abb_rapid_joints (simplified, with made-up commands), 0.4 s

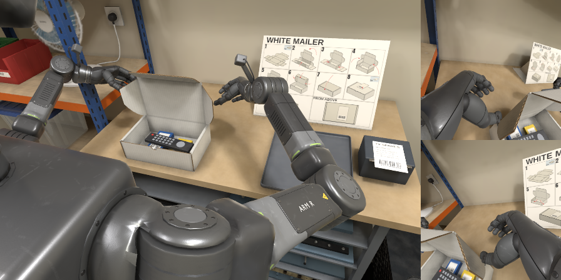R joints 61 31 -50 80 75 -44 49, 630 -55 1027, 0 82 -58, 100 1 2, 47, tips 15 16 124, 21 77 125, 4 78 126, -12 78 122, -28 80 109. L joints 51 33 -9 63 82 -72 13, 631 281 1026, 0 -82 -57, -100 1 -2, 47, tips 15 -16 124, 21 -78 126, 4 -78 126, -13 -78 121, -27 -80 109. Torso joints 309. Base. Camera -103 -316 1470, 72 31 -62, 34 -94 -7
T_ROB_R: MoveAbsJ [60.9,31.2,-50.1,80.1,74.9,-43.7,49.3], v10, fine, tool0;
T_ROB_R: g_MoveTo 46.5;
T_ROB_R: Set_thumb [14.7,16.0,124.2];
T_ROB_R: Set_index [21.1,77.3,125.0];
T_ROB_R: Set_middle [4.2,77.7,125.5];
T_ROB_R: Set_ring [-12.4,78.0,121.7];
T_ROB_R: Set_little [-27.6,80.3,109.1];
T_ROB_L: MoveAbsJ [51.1,33.4,-9.3,63.4,81.6,-72.2,13.2], v10, fine, tool0;
T_ROB_L: g_MoveTo 46.8;
T_ROB_L: Set_thumb [15.0,-16.2,124.4];
T_ROB_L: Set_index [20.8,-78.0,125.8];
T_ROB_L: Set_middle [4.1,-78.1,125.8];
T_ROB_L: Set_ring [-12.6,-78.4,121.4];
T_ROB_L: Set_little [-27.4,-80.1,109.1];
Set_torso [308.6];
Set_base [0.0,0.0,0.0];

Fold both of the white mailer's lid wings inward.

T_ROB_R: MoveAbsJ [61.0,31.3,-50.7,80.1,74.6,-43.1,49.9], v10, fine, tool0;
T_ROB_R: g_MoveTo 46.8;
T_ROB_R: Set_thumb [14.8,15.7,124.2];
T_ROB_R: Set_index [21.1,77.5,125.0];
T_ROB_R: Set_middle [4.2,77.8,125.5];
T_ROB_R: Set_ring [-12.4,78.2,121.7];
T_ROB_R: Set_little [-27.6,80.5,109.0];
T_ROB_L: MoveAbsJ [50.9,33.4,-9.3,63.7,81.3,-71.8,13.4], v10, fine, tool0;
T_ROB_L: g_MoveTo 47.0;
T_ROB_L: Set_thumb [15.3,-16.3,124.4];
T_ROB_L: Set_index [20.7,-78.1,125.8];
T_ROB_L: Set_middle [4.1,-78.1,125.7];
T_ROB_L: Set_ring [-12.6,-78.6,121.4];
T_ROB_L: Set_little [-27.5,-80.7,109.1];
Set_base [0.0,0.1,0.0];
